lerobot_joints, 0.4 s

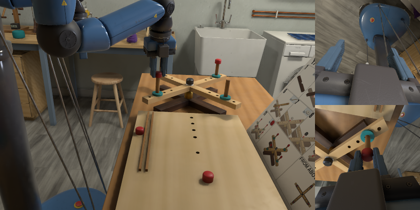R joints -19 -8 115 9 -100 116, 379 -78 160, 6 19 -98, -99 9 -4, 25. L joints -7 -46 141 0 -96 7, 165 205 176, 0 0 -100, 0 -100 0, 94. Torso joints 840. Base. Camera 33 -872 438, 36 83 -42, 92 -39 3
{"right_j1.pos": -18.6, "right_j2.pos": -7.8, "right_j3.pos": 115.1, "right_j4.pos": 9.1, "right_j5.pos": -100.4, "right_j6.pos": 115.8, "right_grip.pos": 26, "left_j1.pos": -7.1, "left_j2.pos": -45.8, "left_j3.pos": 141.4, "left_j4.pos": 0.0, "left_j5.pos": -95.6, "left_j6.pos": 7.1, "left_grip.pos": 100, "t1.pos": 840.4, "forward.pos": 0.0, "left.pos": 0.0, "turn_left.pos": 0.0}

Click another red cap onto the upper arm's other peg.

{"right_j1.pos": -18.5, "right_j2.pos": -6.3, "right_j3.pos": 113.4, "right_j4.pos": 9.2, "right_j5.pos": -102.9, "right_j6.pos": 116.1, "right_grip.pos": 0, "left_j1.pos": -7.1, "left_j2.pos": -45.8, "left_j3.pos": 141.4, "left_j4.pos": 0.0, "left_j5.pos": -95.6, "left_j6.pos": 7.1, "left_grip.pos": 100, "t1.pos": 840.4, "forward.pos": 0.1, "left.pos": 0.0, "turn_left.pos": 0.0}
